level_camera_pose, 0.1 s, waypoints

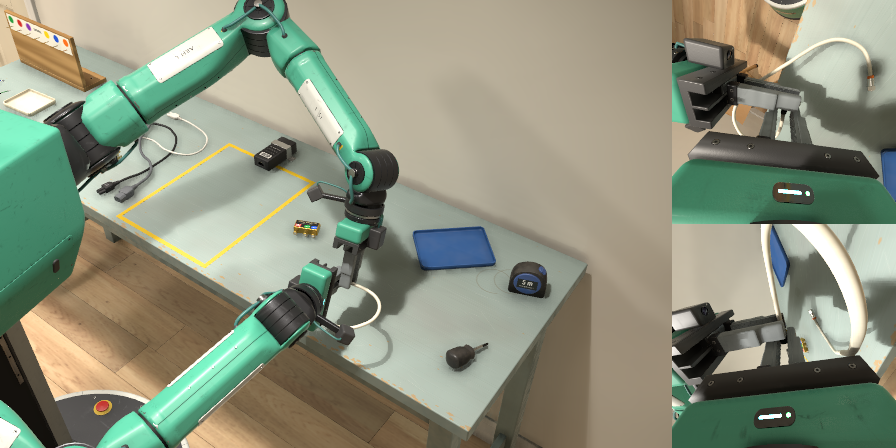R -7 914 930, 44 35 83, -23 93 -28, 11. L 12 907 919, -19 93 -31, 40 36 84, 19. Camera 1836, -1 65 76, 100 1 0
R498728482544535583477593472011 L503727480481593469540536584019

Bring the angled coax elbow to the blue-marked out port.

R498728482544535583478593472000 L503727480480593469540536584026
